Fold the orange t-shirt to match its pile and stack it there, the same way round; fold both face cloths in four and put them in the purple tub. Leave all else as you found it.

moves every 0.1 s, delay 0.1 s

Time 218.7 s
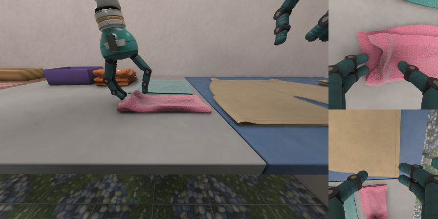C525 R565490314500600500500500400052t500465646i512534647m488534647e624445269 L477524328519598500598481501049t500533645i512468646m488468646e399465297 E500526

L509501500500500496500
L510501500500500497500
L510501500500500497500
L510500500500500497500
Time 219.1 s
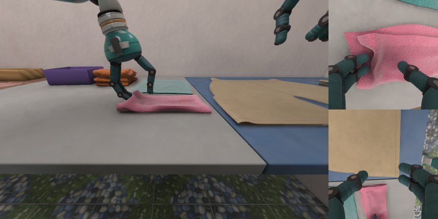C525 R565490314500600500500500400052t500465646i512534647m488534647e624445269 L481525329525597500597475500049t500533645i512468646m488468646e400467297 E500526

L510499501
L510498501
L510497500
L509496500
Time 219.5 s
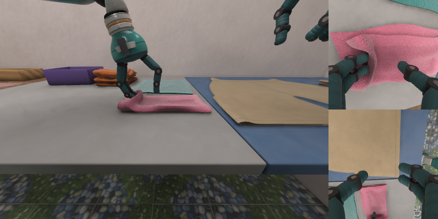C525 R565490314500600500500500400052t500465646i512534647m488534647e624445269 L486524329528596500596472500049t500533645i512468646m488468646e402468299 E500526

L507494500
L505492500500500501500
L504489500500500503500
L504486500500500504500
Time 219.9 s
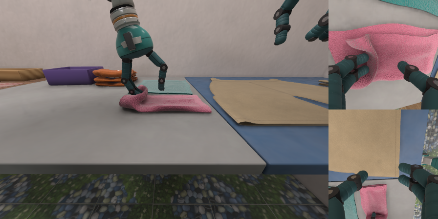C525 R565490314500600500500500400052t500465646i512534647m488534647e624445269 L489522329527596500596473500049t500533645i512468646m488468646e405467300 E500526

L503486500500500504500
L502487500500500503500
L501491500500500503500
L498496500500500504500
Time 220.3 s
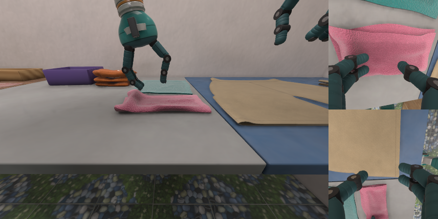C525 R565490314500600500500500400052t500465646i512534647m488534647e624445269 L490516329522598500598478500049t500533645i512468646m488468646e409463302 E500526

L494499499500500504500
L489500499500500503500
L482501498500500503500
L477503498500500504500
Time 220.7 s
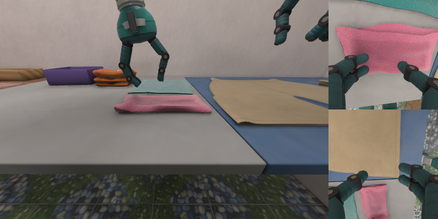C525 R565490314500600500500500400052t500465646i512534647m488534647e624445269 L488515329517599500599483500049t500533645i512468646m488468646e409461302 E500526

L474504497500500504500
L474504497500500504500e484495491
L484503498
L495501500
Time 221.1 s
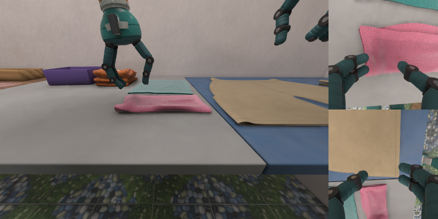C525 R565491314500600500500500400052t500465646i512534647m488534647e624445269 L477516327511599500599489500049t500533645i512468646m488468646e402460298 E500526

hold
hold
L500503500
L500507501
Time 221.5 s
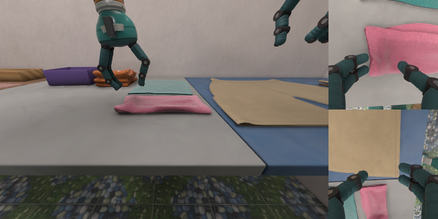C525 R565491314500600500500500400052t500465646i512534647m488534647e624445269 L475517327510599500599490500049t500533645i512468646m488468646e401460298 E500526

L500510501500500501500
L499511502
L498513502500500501500
L498514502500500501500
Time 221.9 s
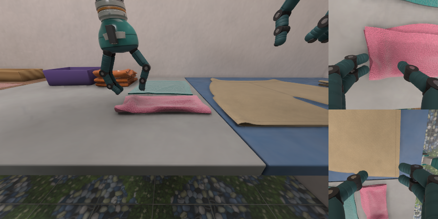C525 R565491314500600500500500400052t500465646i512534647m488534647e624445269 L475521328510600500600490500049t500533645i512468646m488468646e402462298 E500526

L499513502500500501500
L499512501500500501500
L499510501500500501500
L500508501
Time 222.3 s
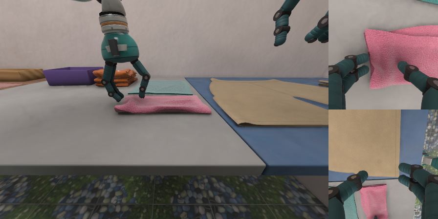C525 R565491314500600500500500400052t500465646i512534647m488534647e624445269 L474527329508600500600492500049t500533645i512468646m488468646e402464298 E500526

L500504501
L500501500
hold
hold
hold
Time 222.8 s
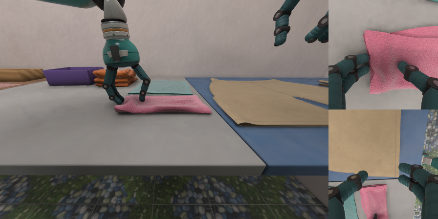C525 R565491314500600500500500400052t500465646i512534647m488534647e624445269 L474529329507600500600493500049t500533645i512468646m488468646e403466299 E500526

L500501500
L500502500
L500503500
L500503500
L500503500
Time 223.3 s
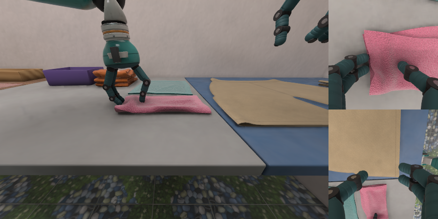C525 R565491314500600500500500400052t500465646i512534647m488534647e624445269 L474530329507600500600493500049t500533645i512468646m488468646e403466299 E500526

L500503500
hold
Li500500501
Lt500499501
Lm500500501
Lt500496500i500504500m500504500
L501503500t500494500i500505500m500505500
L503502500500500499500i500505500m500505500
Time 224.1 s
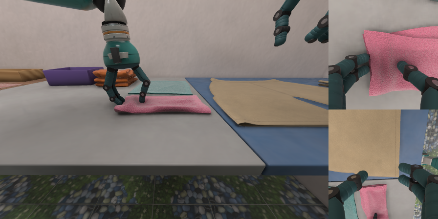C525 R565491314500600500500500400052t500465646i512534647m488534647e624445269 L474530329507600500600493500046t500532646i512469647m488469646e403466299 E500526

L503502500500500498500t500494500i500505500m500505500
L503502500500500498500t500494500i500505500m500505500
L503502500500499498500t500494500i500505500m500505500
L503502500500499498500t500494499i500504500m500505500
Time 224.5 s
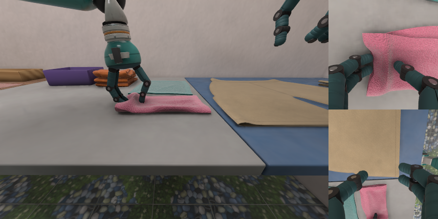C525 R565491314500600500500500400052t500465646i512534647m488534647e624445269 L476530329510600500600490500035t500527646i512475646m488474646e403467299 E500526

L502503500500500498500t500494499i500504500m500504500
L502503500499500498500t500494500i500504500m500504500
L503502500499500498500i500504500m500504500
L503502500500500498500t500495500i500504500m500504500
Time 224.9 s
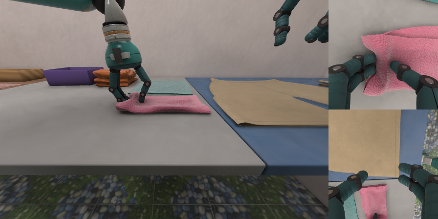C525 R565491314500600500500500400052t500465646i512534647m488534647e624445269 L477530329513599500599487501022t500520646i512480646m488480646e402467299 E500526

L503503500500500498500t500495500i500504500m500504500
L503503499500500498500t500495500i500504500m500504500
L503502499500500498500t500495500i500504501m500504501
L503502500500500498500t500494499i500504500m500504500
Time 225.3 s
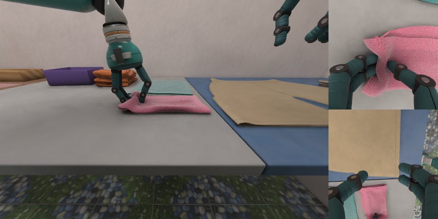C525 R565491314500600500500500400052t500465646i512534647m488534647e624445269 L479530329516599500599484501015t500515646i512484646m488483646e402468298 E500526

L504503500500500497500t500494500i500505500m500505500
L504503500t500496500i500506500m500506500
L502502499t500499499
Li500507499m500507499
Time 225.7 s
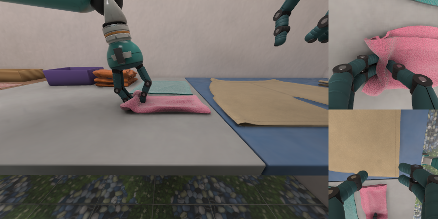C525 R565491314500600500500500400052t500465646i512534647m488534647e624445269 L480529329519598501598481501011t500513647i512486648m488485648e402468298 E500526

Li500508499m500508499
Li500508499
Lt500497499i500508499m500507499
Lt500497499i500508499m500508499
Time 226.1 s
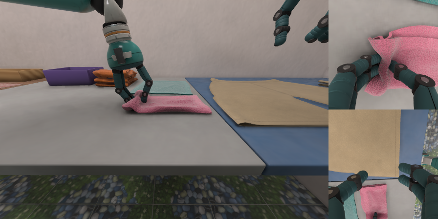C525 R565491314500600500500500400052t500465646i512534647m488534647e624445269 L480529329519598501598481501009t500516647i512490648m488489648e402468298 E500526

L501503500i500504499m500508499
Li500503498m500506498
Lt500485494i500512495m500511495
Lt500474488i500520490m500519490
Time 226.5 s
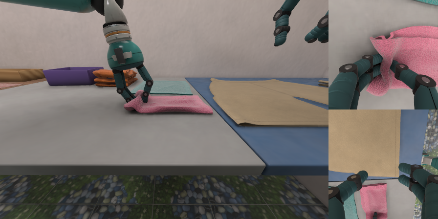C525 R565491314500600500500500400052t500465646i512534647m488534647e624445269 L480530329519598501598481501008t500518647i512492648m488492648e402469298 E500526

Lt500467482i500526486m500525486
Lt500468482
Lm500523487
L500500500
L501496500500500501500
L503491499500500502500
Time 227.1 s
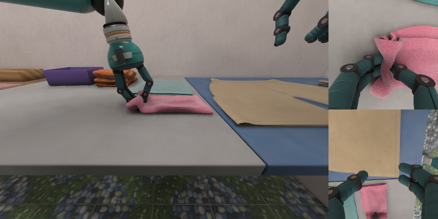C525 R565491314500600500500500400052t500465646i512534647m488534647e624445269 L480530329519598501598481501004t500515646i512495647m488494647e402469298 E500526

L505486499499501504500
L507482500499501505500
L510480500500500506500
L513480500500500508500
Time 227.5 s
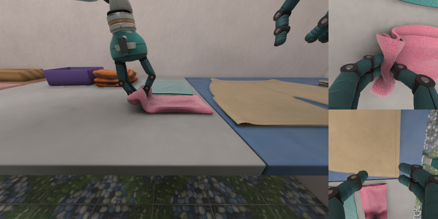C525 R565491314500600500500500400052t500465646i512534647m488534647e624445269 L482525329515599500599485500003t500515646i512495647m488495647e406465300 E500526

L517481500500500510500
L519483500500500510500
L520487500500500510500
L520491500500500511500
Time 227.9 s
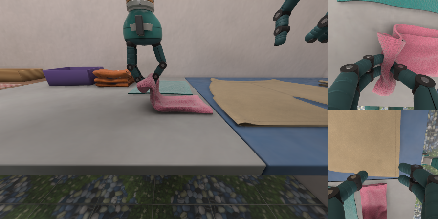C525 R565491314500600500500500400052t500465646i512534647m488534647e624445269 L489516329501600500600499500003t500515646i512494647m488494647e418459305 E500526

L520495499500500510500
L519497499500500509500
L516498500500500507500
L513499500500500505500
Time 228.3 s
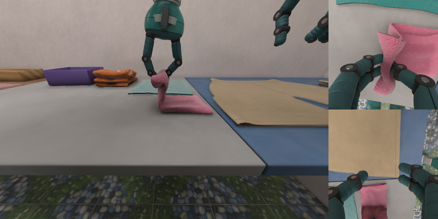C525 R565491314500600500500500400052t500465646i512534647m488534647e624445269 L497513329485599499599515501003t500514645i512494647m488494647e435456308 E500526

L507500500500500503500
hold
L500500500
hold
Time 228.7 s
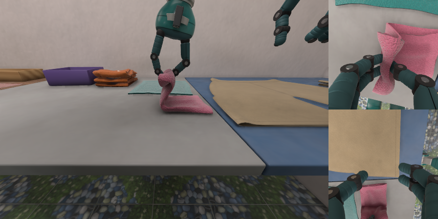C525 R565491314500600500500500400052t500465646i512534647m488534647e624445269 L500512329480598499598520501003t500514645i512494648m488494647e441455308 E500526

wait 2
L505501500500501502500
L509502500500501505500
L513504500500500507500e527493498
L515506501500500508500e532490496
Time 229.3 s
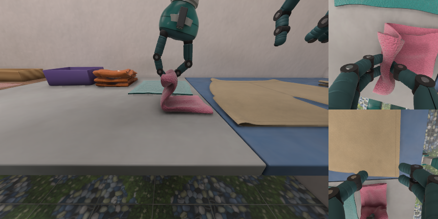C525 R565491314500600500500500400052t500465646i512534647m488534647e624445269 L502513329477597500597523500003t500514645i512494648m488494647e445455308 E500526

L516507501501500509500e536491494
L517509500501500509500e538494492
L516512500500500509500e538501491
L515513500500500509500
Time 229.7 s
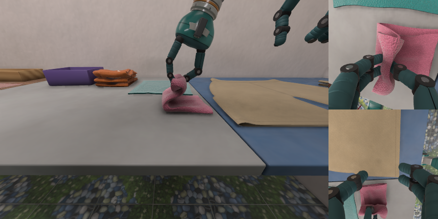C525 R565491314500600500500500400052t500465646i512534647m488534647e624445269 L509516329464593500593536500003t500514645i512494648m488494647e460451305 E500526

L513514499500500509500t500471484
L510512500501500508500e531506488
L507511500501501507500e526505489
L505509500500501505500
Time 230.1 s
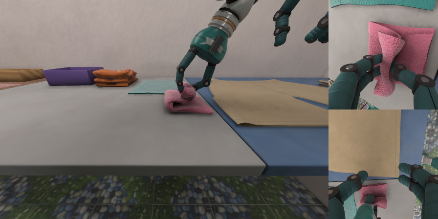C525 R565491314500600500500500400052t500465646i512534647m488534647e624445269 L514521329453588500588547500003t500514645i512494648m488494647e476455300 E500526

L502506500500500503500
hold
hold
hold
